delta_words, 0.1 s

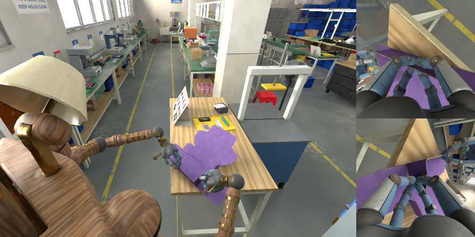R 165 950 724, -48 68 55, 22 -51 83, 5, tips 0 -12 177, 11 2 178, -2 12 178, -12 0 178. L -9 956 849, 46 82 -33, -86 51 7, 2, tips 0 11 177, 11 1 177, 0 -11 176, -10 -2 177. Base. Camera 1019, 0 54 84, 100 0 0

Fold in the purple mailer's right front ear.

R left 15 up 1 away 24 tipnear 1 ccw 7 tipright 1 close 5t500501500i497501499m499497498r504500498 L down 5 tipleft 1 close 2t500488492i471492478m500530478r531502477 B500500500
